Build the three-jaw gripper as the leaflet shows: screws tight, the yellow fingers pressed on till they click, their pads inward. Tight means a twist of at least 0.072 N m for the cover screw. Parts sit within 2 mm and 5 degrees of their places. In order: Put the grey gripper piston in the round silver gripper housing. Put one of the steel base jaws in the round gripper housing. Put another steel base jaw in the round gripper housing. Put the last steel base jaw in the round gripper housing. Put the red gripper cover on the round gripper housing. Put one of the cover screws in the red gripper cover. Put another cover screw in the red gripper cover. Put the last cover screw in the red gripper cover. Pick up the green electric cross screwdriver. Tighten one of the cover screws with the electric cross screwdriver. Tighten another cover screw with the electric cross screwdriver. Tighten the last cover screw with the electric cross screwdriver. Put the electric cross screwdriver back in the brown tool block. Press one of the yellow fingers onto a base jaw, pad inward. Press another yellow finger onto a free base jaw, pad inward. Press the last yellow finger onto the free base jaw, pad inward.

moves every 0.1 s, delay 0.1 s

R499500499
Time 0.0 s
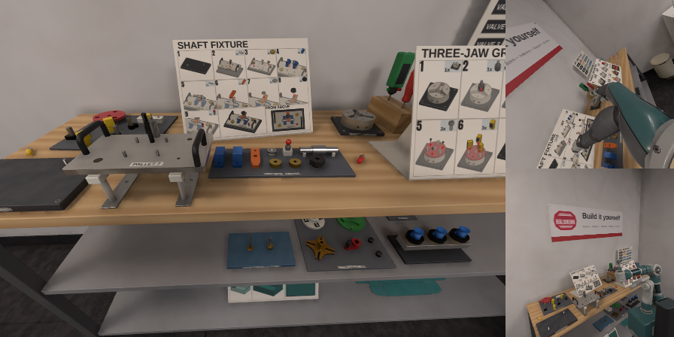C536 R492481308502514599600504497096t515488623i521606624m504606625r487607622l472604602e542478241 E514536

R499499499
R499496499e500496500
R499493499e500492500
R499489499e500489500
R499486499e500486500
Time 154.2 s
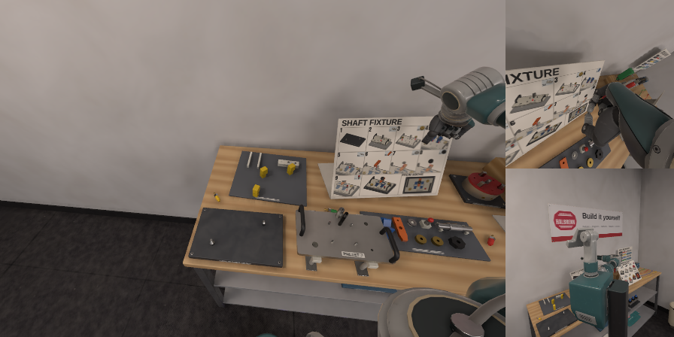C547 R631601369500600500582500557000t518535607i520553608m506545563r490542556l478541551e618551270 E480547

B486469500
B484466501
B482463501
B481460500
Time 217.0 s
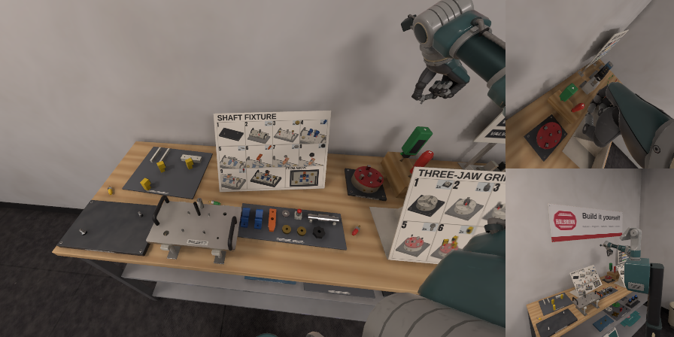C547 R619575382500600501599499515000t516535607i519554608m507545563r490543556l478542551e603543295 E480547

B499497500
hold
hold
hold
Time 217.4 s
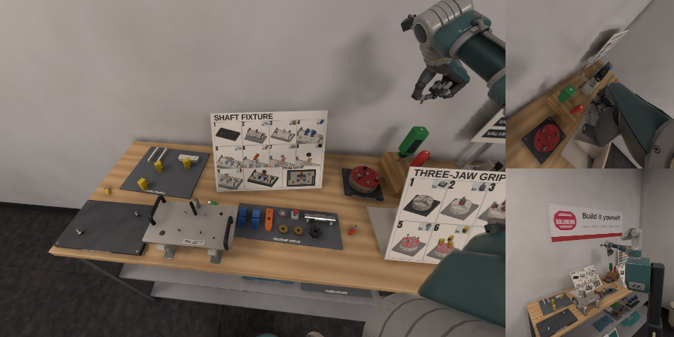C547 R619575382501600501599499515000t518534607i519553608m507545563r490543556l478542551e603543295 E480547

hold
R500507498500501500500
R499515498500502500500
R499523498500503500500
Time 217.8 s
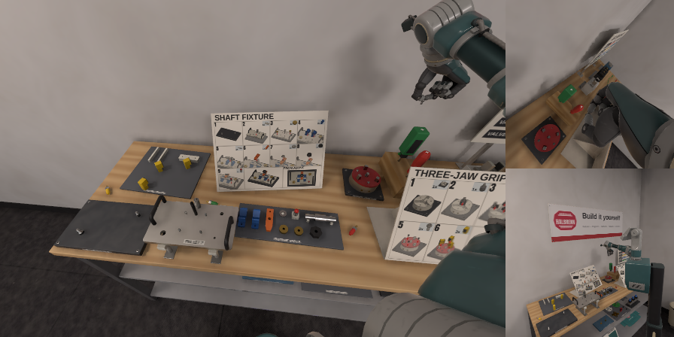C547 R619576382501600501599499515000t518534607i519553608m507545563r490543556l478542551e603544295 E480547

R499529498501504500500
R499537498501506501500
R499543498501507501500
R499546498501507501500
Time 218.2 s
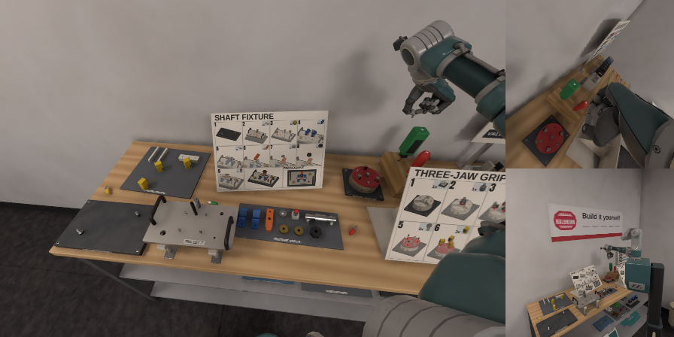C547 R619589382500600501600500509000t518534607i519553608m507545563r490543556l478542551e604547295 E480547

R499546498500507500500
R499546498500507500500e493507509
R498546498501506501500e492506512
R499546498501507501500
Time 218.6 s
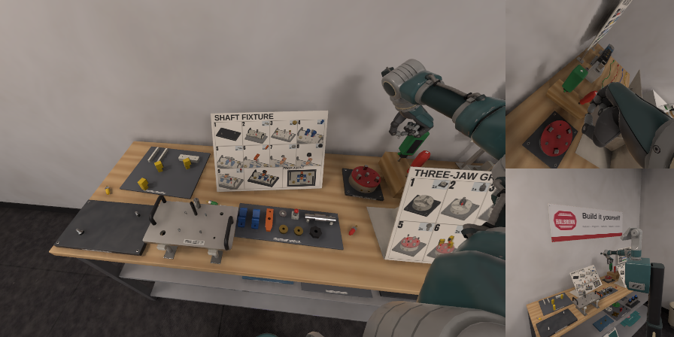C547 R619609382500600501600500498000t518534607i519553608m507545563r490543556l478542551e602551298 E480547

R500546498501507500500
R499546498501507500500
R499545498501506501500
R499538498501505501500
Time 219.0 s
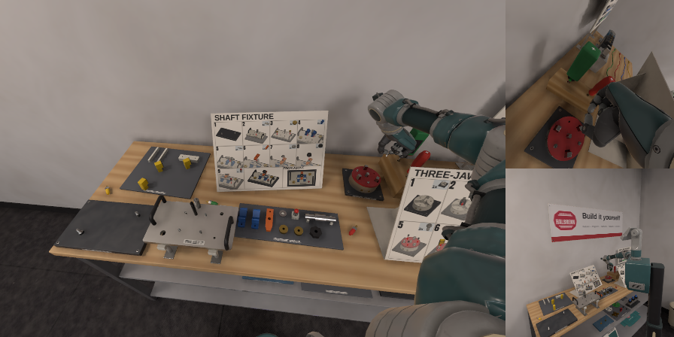C547 R619630382499600503599501488000t518534607i519553608m507545563r490543556l478542551e599556303 E480547

R499530498501504500500
R499522498500504500500
R499517498500503500500
R498512499
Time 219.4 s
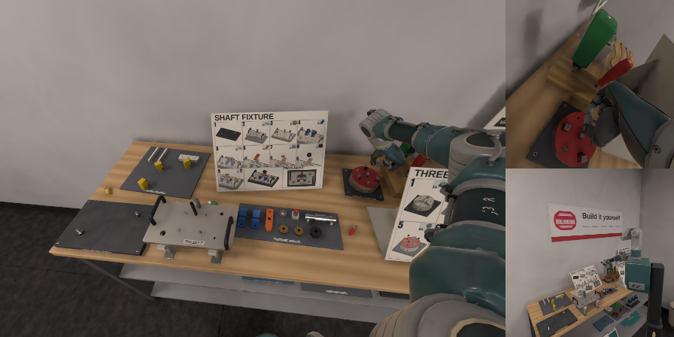C547 R619644382499600503598502481000t518534607i519553608m507545563r490543556l478542551e594562307 E480547

R499508498501501500500
R499504498
hold
hold
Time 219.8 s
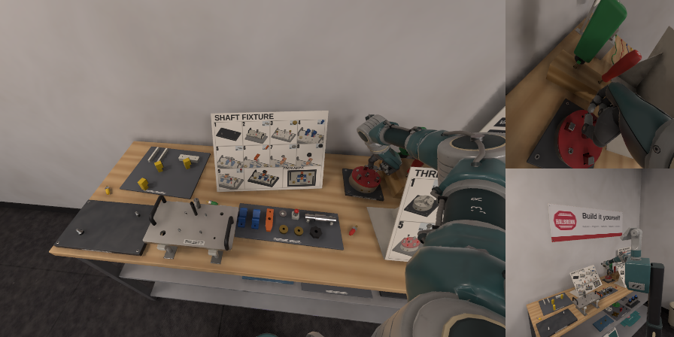C547 R619648382499600504598502480000t518534607i519553608m507545563r490543556l478542551e593564308 E480547

hold
R498501499
R496504499
R497505499
R498503498
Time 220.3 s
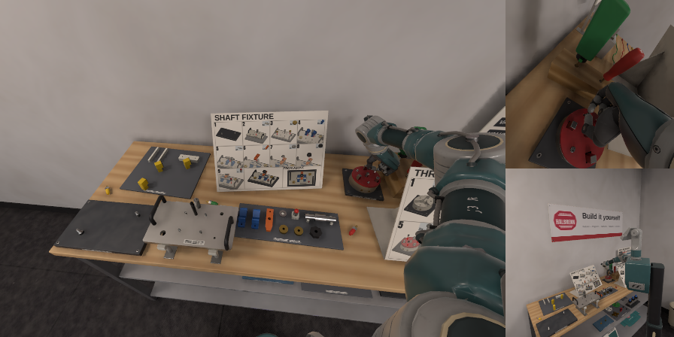C547 R618650382499600504598502480000t518534607i519553608m507545563r490543556l478542551e592565309 E480547

R499502498
R499501498
hold
R499499498
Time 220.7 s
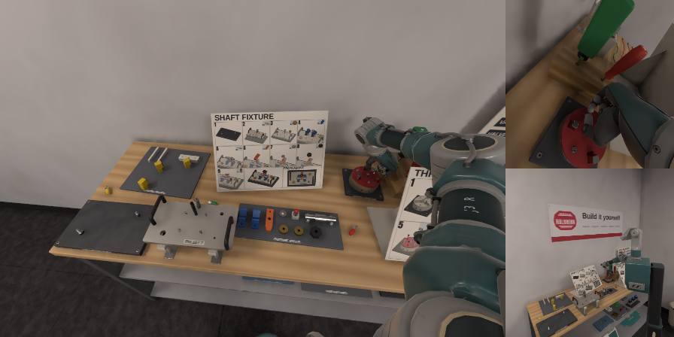C547 R618651382498600504598502480000t518534607i519553608m507545563r490543556l478542551e591565309 E480547

R500500498
hold
R501500498t499506496i501495497
R501499498
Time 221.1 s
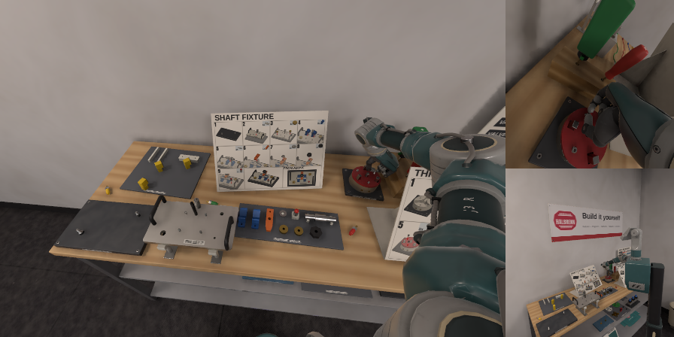C547 R618651382498600504598502480000t518534607i519553607m507545563r490543556l478542551e591565309 E480547

hold
R501498497
hold
R501499498
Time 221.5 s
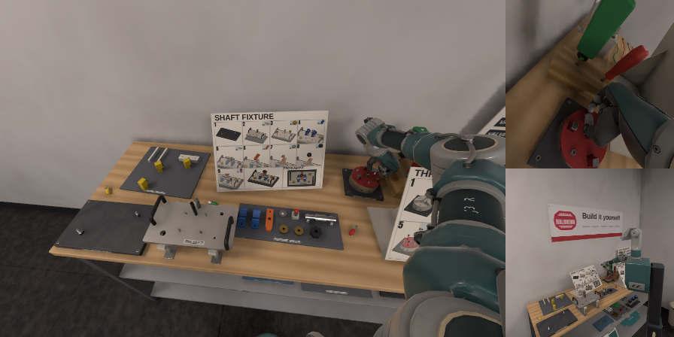C547 R619651382499600504598502480000t517535606i519554608m507545563r490543556l478542551e591566309 E480547

R500499498e495500506
R498499498
Rt501503498i501495497
R497499498t501502499i501497498m500500501r500500501l500500501
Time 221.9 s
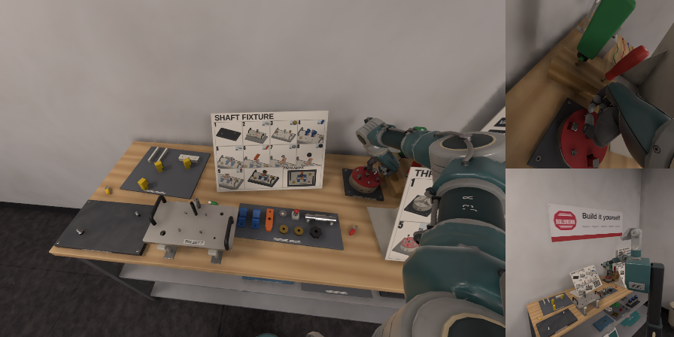C547 R619651382498600504598502480000t517535606i519554608m507545563r490543556l478542551e591565309 E480547

R498500498t500502499m500500502r500500502l501499502
Rm500500503
Rr500499502l501499502
hold
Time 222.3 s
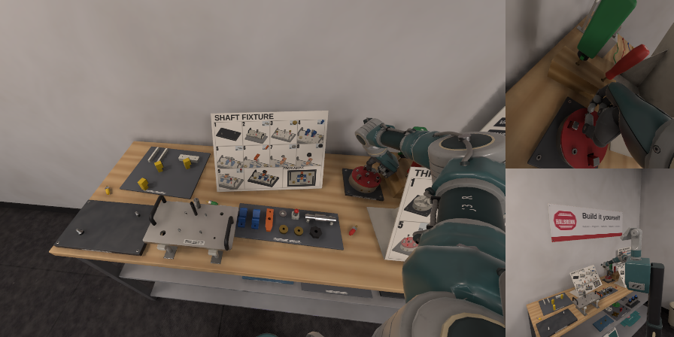C547 R619652382499600504598502480000t517535606i519554608m507545565r490542558l479541552e591565310 E480547

hold
R499500498
hold
R499500498
